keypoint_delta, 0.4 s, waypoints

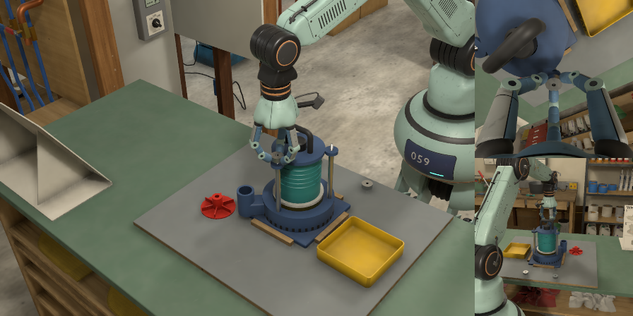R 43 716 999, 0 100 0, -31 0 -95, 23, tips 0 -20 146, 17 9 146, -17 9 146. Camera 1802, -4 58 81, 100 6 0

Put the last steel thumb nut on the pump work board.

R500498499471499485526500519t500506498i491496496m509496497
